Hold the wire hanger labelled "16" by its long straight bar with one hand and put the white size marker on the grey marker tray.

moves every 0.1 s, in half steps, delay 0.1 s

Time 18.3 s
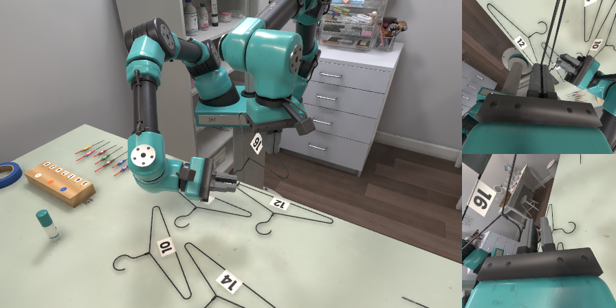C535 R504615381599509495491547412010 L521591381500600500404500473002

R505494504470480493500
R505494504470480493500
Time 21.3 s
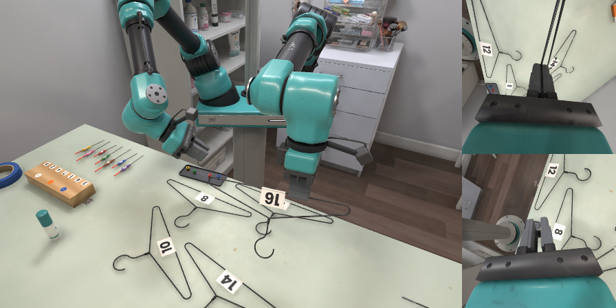C535 R481621419570571494487505401010 L534606353498599487470487406002

R471576578500518546500 L525564467494442505500
R478578561499514534500 L519568492498460503500
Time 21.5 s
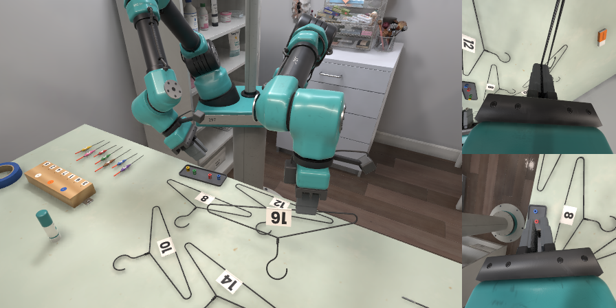C535 R478629428557582490479502402010 L537612349499599484492484402002

R489572542500508520500 L508566519502482501500
R495556524 L503560540510496500500
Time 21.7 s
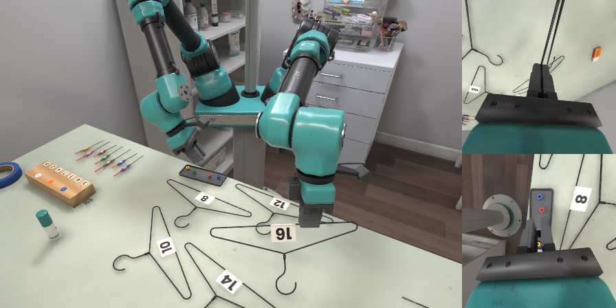C535 R476637433550586487476500403010 L538619351500599485500485401002

R497540510502500504500 L500564553516500499500
R499518502500500503500 L500564553516500499500
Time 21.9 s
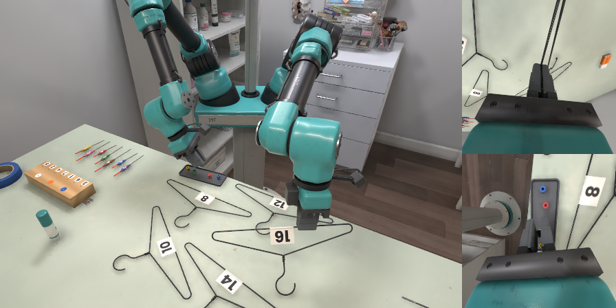C535 R476642434549586488476500403010 L538627357500600490500490400002

R500506500 L500570546514500501500
L498578536512500501500
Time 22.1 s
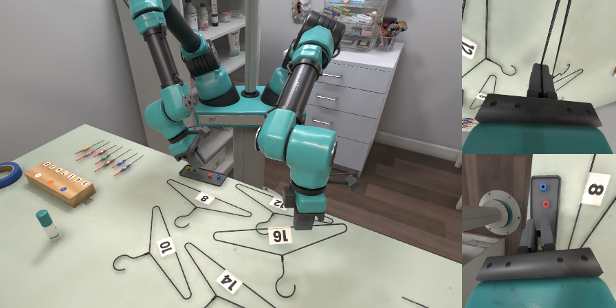C535 R476643434548587488475500403010 L538636363500600496500496400002

L498578526509500502500
L498568516
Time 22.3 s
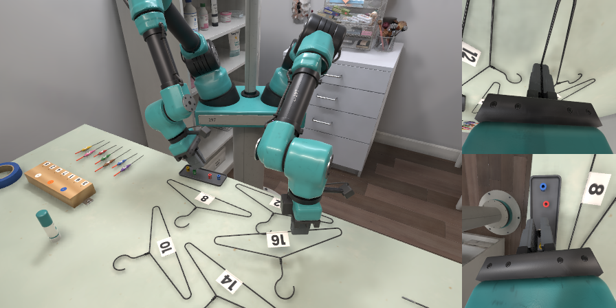C535 R476643434548587488475500403010 L538645365500600499500499400002

L500554510503500500500
L499536504
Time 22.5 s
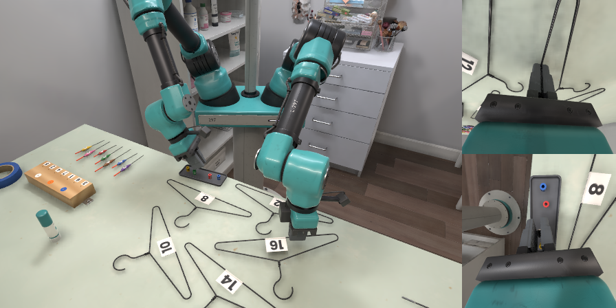C535 R476643434548587488475500403010 L538650366499600500500500400002

L502524501
hold
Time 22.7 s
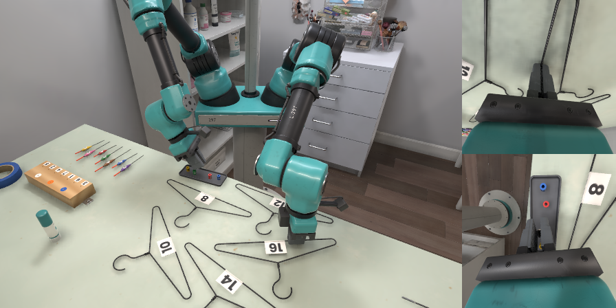C535 R476643434548587488475500403010 L538652366499600500500500400002

L500504500
hold
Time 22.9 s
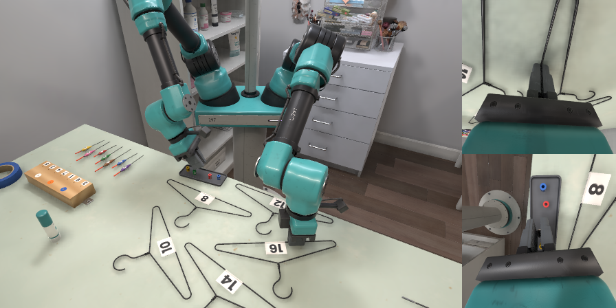C535 R476643434548587488475500403010 L538652366500600500500500400002

hold
R514504488
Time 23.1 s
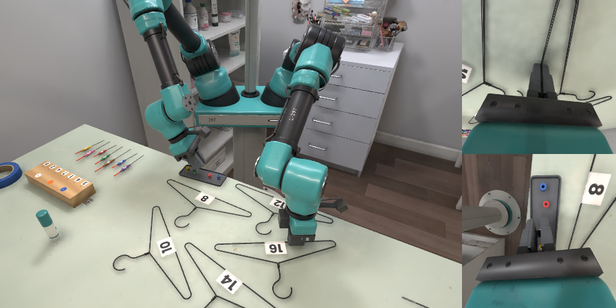C535 R476643434548587488475500403010 L538652366500600500500500400002

R525510481
R520520487
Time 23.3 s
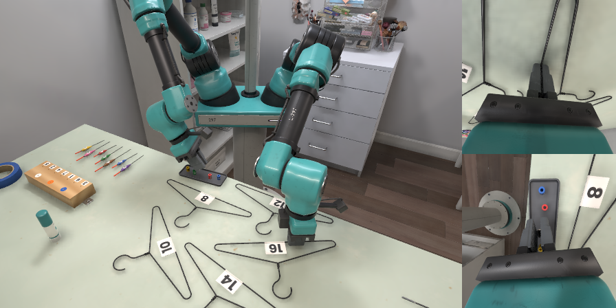C535 R479644432548587488476500403010 L538652366500600500500500400002

R506526495
R500524497
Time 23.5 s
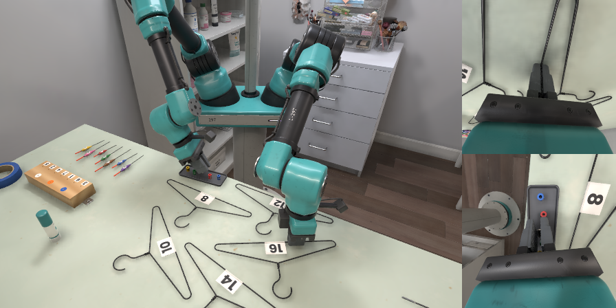C535 R480646432548587488475500403010 L538652366500600500500500400002

R498514499
hold
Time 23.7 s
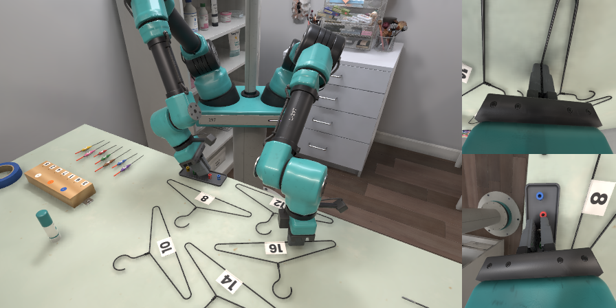C535 R480647432548587488475500403010 L538652366500600500500500400002

hold
hold
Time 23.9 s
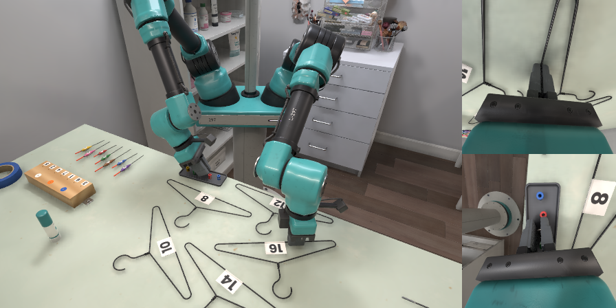C535 R479648432548587488475500403010 L538652366500600500500500400002

R500500500
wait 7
R500500500500500500505 L500502500500500500513
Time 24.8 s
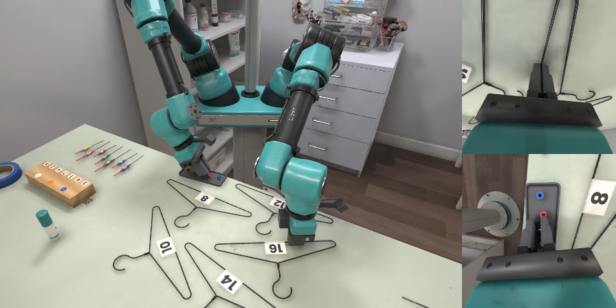C535 R479648432548587488475500403010 L538652366500600500500500400002

hold
hold
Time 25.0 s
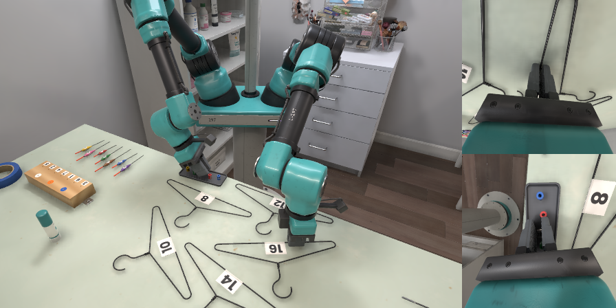C535 R479648432548587488475500403015 L538652366500600500500500400014

hold
L500498500
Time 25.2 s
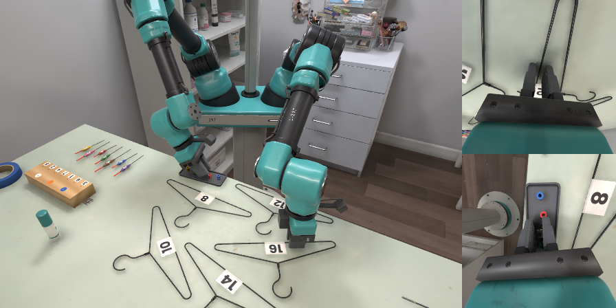C535 R479648432548587488475500403015 L538652366500600500500500400015

R500494500 L500490500
R501486498 L500480500
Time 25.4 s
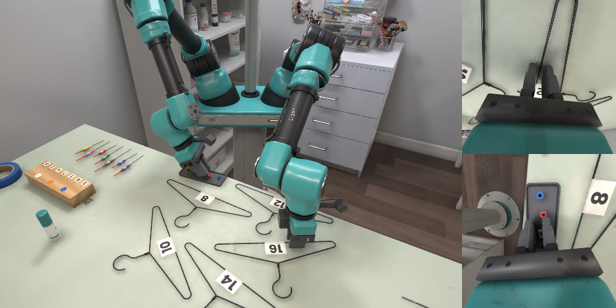C535 R480647432548587488475500403015 L538651366500600500500500400015

R500466497 L500462500
R498446499500500500515 L500444500500500500515
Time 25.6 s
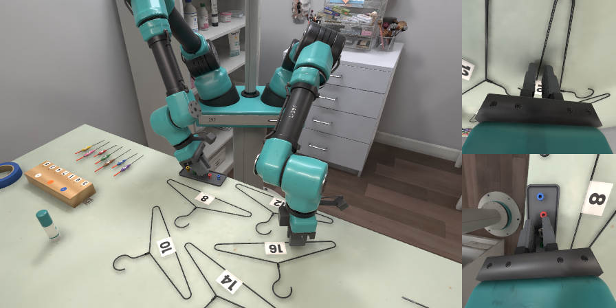C535 R480644431548587488475500403015 L538648366500600500500500400015

R500428500 L500428500
R500424500500500500529 L500426500500500500526
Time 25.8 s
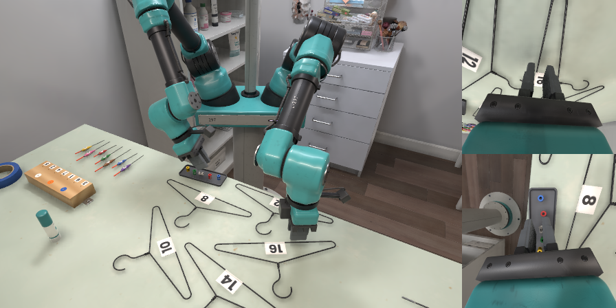C535 R479637431548587488475500403024 L538640366500600500500500400027

R500432500 L500432500
R500450500 L500448500
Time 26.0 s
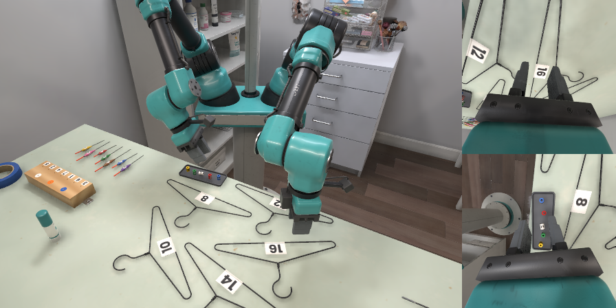C535 R479629432548587488475500403042 L538632366500600499500499400044

R501474498 L501474498
hold
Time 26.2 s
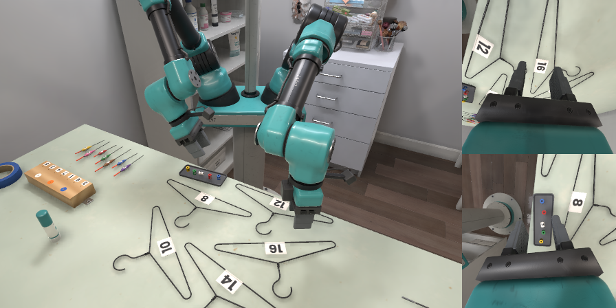C535 R479625431548587488475500403044 L538629366500600500500500400044

L500502500
hold
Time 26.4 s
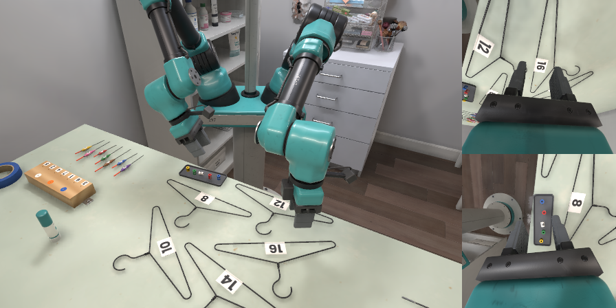C535 R479625431548587488475500403044 L538629366500600500500500400044

R500500500
hold
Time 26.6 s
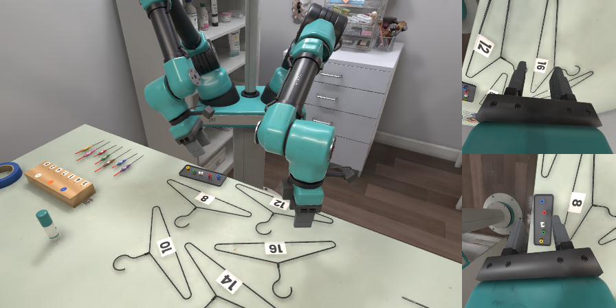C535 R479625431548587488475500403044 L538629366500600500500500400044

hold
hold
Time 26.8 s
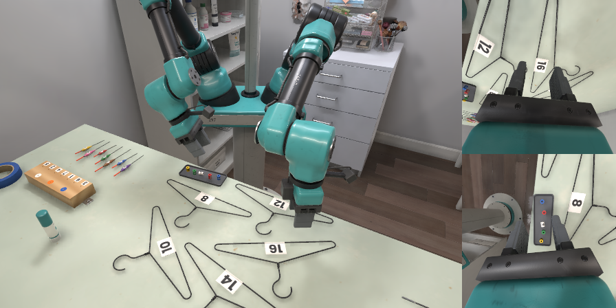C535 R479625431548587488475500403044 L538629366500600500500500400044

hold
hold
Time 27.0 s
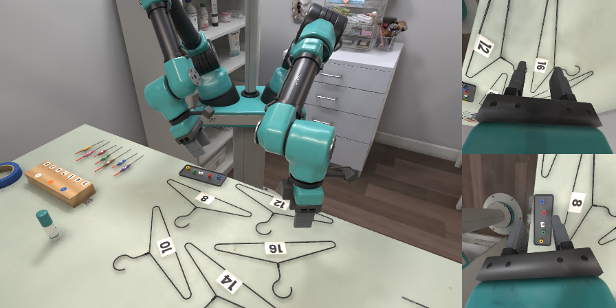C535 R479625431548587488475500403044 L538629366500600500500500400044

done
